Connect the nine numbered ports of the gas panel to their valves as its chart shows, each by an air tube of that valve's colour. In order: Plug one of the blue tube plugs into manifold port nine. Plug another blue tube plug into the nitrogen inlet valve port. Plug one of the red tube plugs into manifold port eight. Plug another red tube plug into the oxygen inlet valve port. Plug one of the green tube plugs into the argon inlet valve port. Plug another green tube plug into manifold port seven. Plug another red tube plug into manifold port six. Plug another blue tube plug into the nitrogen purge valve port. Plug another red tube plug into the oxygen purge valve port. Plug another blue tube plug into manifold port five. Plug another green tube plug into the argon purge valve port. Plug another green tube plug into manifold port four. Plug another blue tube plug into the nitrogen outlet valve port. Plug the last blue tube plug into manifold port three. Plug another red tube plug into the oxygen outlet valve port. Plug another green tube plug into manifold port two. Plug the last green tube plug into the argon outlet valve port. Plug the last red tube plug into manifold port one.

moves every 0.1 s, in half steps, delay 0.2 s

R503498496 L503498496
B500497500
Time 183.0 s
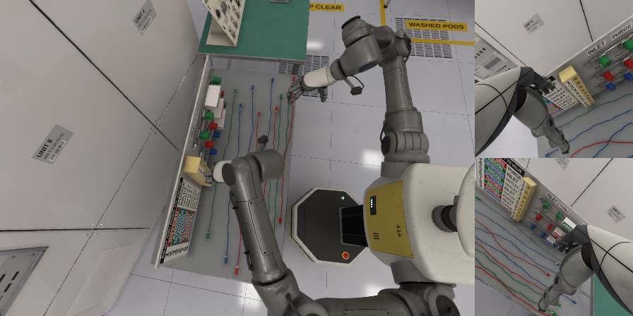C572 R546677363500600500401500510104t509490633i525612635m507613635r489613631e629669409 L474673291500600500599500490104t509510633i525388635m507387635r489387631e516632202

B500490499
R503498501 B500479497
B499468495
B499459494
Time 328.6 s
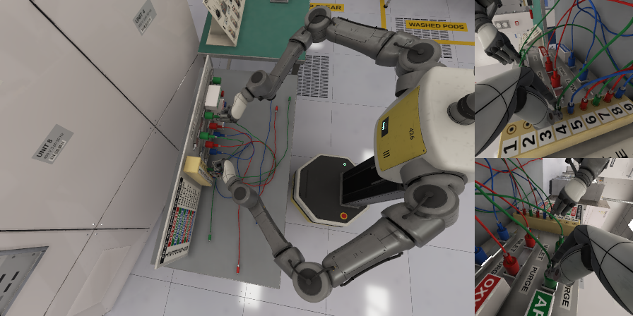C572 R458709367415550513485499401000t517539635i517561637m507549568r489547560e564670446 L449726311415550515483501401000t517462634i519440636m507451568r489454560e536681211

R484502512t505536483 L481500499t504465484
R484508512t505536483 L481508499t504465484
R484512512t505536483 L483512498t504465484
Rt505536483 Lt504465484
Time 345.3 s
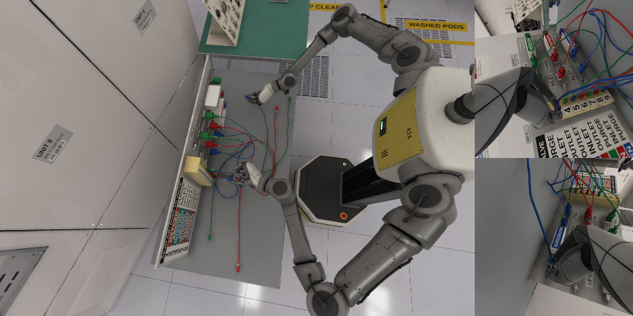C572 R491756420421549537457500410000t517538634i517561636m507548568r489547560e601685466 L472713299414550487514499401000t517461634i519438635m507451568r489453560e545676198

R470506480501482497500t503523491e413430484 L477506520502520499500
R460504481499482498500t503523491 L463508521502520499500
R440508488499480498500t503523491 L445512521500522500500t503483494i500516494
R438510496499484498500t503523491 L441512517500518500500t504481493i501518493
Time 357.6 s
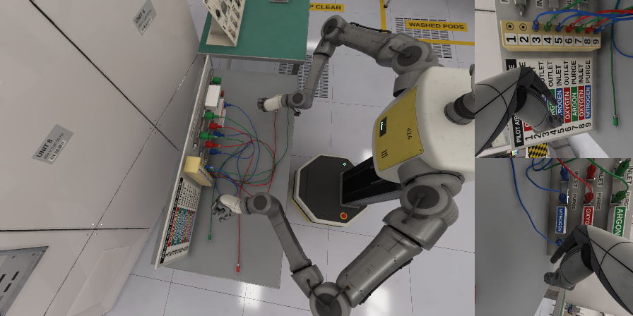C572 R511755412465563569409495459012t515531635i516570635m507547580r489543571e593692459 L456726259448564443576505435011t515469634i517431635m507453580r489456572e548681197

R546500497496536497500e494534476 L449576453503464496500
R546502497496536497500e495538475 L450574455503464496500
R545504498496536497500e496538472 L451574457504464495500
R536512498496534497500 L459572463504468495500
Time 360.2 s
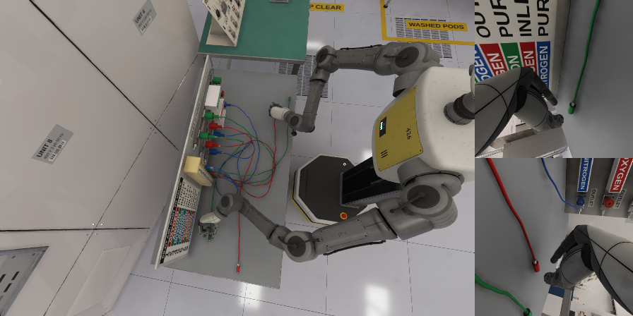C572 R531771412514557581401500516012t515531635i516570635m507547580r489543571e589715440 L438771240491557418599499489011t515469634i517431635m507453580r489456572e537706235

R504522500502500499500 L504520500
R502510499 L503508498
L503502501
R500502500 Li500499500
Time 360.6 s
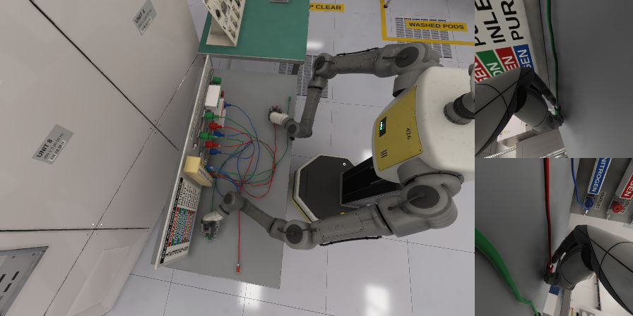C572 R531778412514550586401500517012t515531635i516570635m507547580r489543571e588719435 L438778240490550414599500488011t515469634i517431635m507453580r489456572e537711242

Ri500499500 Lt500499500i500501500
Rt500503500i500498500 Lt500492498i501508498m500500498r500500498
Rt501506500i501495500 Lt501484496i502515496m500500496r500500497
Rt501507500i501494500 Lt502480494i504521493r500500497
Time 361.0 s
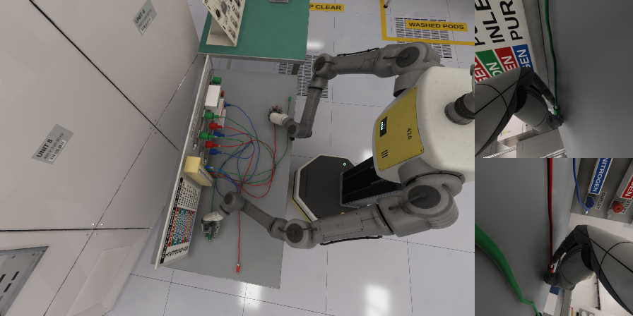C572 R531778412514550586401500517012t515531635i516570635m507547580r489543571e587719435 L438778240489550414599500488011t515469634i516431635m507453580r489456572e537711242

Rt502508499i501493500 Lt501484495m500500497r500500497
Rt502509499i501492499 Lt501483494i503516494m500500497r500500497
Rt501509499i501491499 Lt501484494i503517494m500500497r500500497
Ri501491499 Lt501483494m500500497r500500497
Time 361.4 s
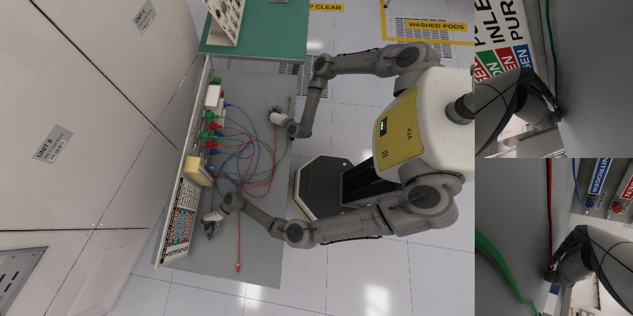C572 R531778412514550586401500517007t516534635i516567637m507547580r489543571e587719435 L438778240489550414599500488000t517461633i518437634m507453575r489456567e537711243

Rt501509499i501492499 Lt501483494i502518493m500500497r500499497
Rt502512496i502489496m500500499r500500499 Lt501482494i502518493m500500497r500499497
Rt502520492i503482492m500500497r500500497 Lt501482494m500500497r500499497
R503500501t503527489i505475489m500500496 L502498499t501482493m500499497r500499498
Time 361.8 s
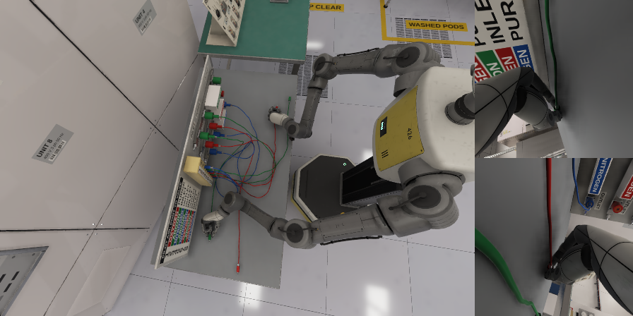C572 R531778412514549586401500517002t516537636i517562637m507547580r489543571e587719435 L438778240489550414599500488000t517461633i517438634m507452571r489455563e537711243

R503480501t503526490r500500497 L503478501t501482493
R500454500498496501500t503525490m500500497r500500497 L506450503500502500500t501482493i503518493r500499499
R490430499498486501500t502522492i504479491m500500497r500500497e488460532 L519420514500512500500t501489496i502512496m500500499
R481420499500474500500t501515495i502486495m500500497r500500497e482444542 L535402526500524500500t501487496i503514495e506454408
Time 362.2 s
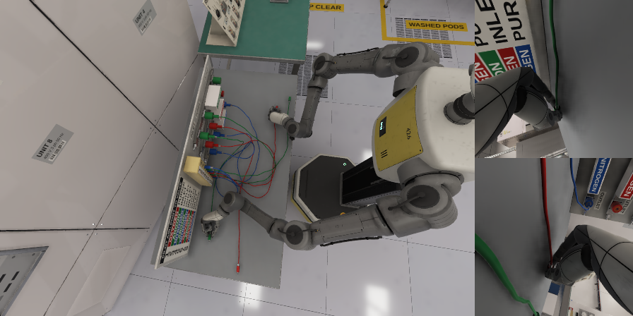C572 R530776412514550586401500516000t516538635i517561636m507547576r490543568e587718436 L438776240489550414599500487000t517461633i517437634m507451568r489454561e537710241

R475424500500466500500t501512496i502488496m500500497r500501497e483438544 L545398535500530500500t501484494i503517493e512450406
R472434500500464500500t501514496i502487496m500500497r500501497e489438543 L548402540500534500500t501482493i503519492e514450419
R470438500500464500500t502517495i503485494m500500497r500501497e494436542 L547404543500536500500t502482493e515450428
R471438502500464500500t502519494i503482493m500500497e497434543 L549404542499536498500t502481493e514448435
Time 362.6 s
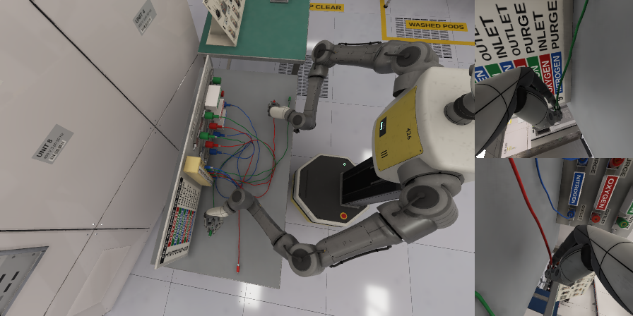C572 R526762412500550586400500500001t516538635i517562636m507548573r489544564e585708444 L444759245476550417596500473000t517461633i518437635m507452567r489454560e539701223

R471438502501464502500t502521493i503480492m500501497r500501499e501432543 L549404542499534498500t502481493e512448443
R471440502500464500500t503523492i504478491r499502499e505430541 L549404542500534500500t502481493e513444449
R470444500500464500500t503525490i505476489e511428540 L549404542500536500500t502481493e512444452
R470448503500464500500t503525490 L547404543500536500500t502481493e512440456
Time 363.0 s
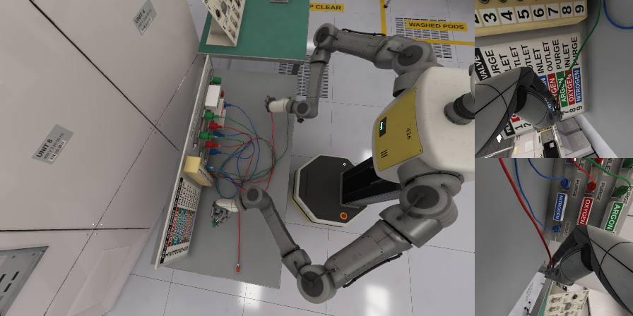C572 R518747411474550583405500470000t516538635i517562636m507548568r489545561e585694453 L454736256453550427584500446000t517461633i517438634m507452567r489454560e543690207

R468452504498462501500t503524490 L543408545500538500500t502481493e510440465
R465456503498462501500t503524491 L539416549500538500500t502481493e510444469
R465464503498464501500t503524491 L534430552500538500500t502481493
R463470504500464500500t503524491 L527444556500540500500t501481493
